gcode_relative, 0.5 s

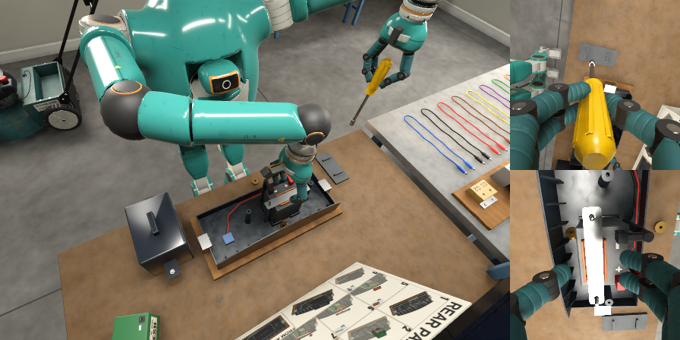R 479 29 187, -2 0 -100, -100 0 2, 45, tips 0 -32 145, 12 31 147, -12 31 147. L 390 317 365, 0 0 -100, 99 16 0, 13, tips 0 16 145, 12 -12 145, -12 -16 145. Base. Camera 706 -221 742, -47 30 -83, 47 88 6

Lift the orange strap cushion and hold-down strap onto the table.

T1 G91 G1 X0.2 Y10.3 Z-24.3 A0.0 B0.1 C0.6 S44.4
T1 M100 (index) 0.0 -1.1 0.1
T1 M100 (middle) 0.0 -1.1 0.1
T2 G91 G1 X0.0 Y0.0 Z0.0 A0.0 B0.0 C0.0 S0.0
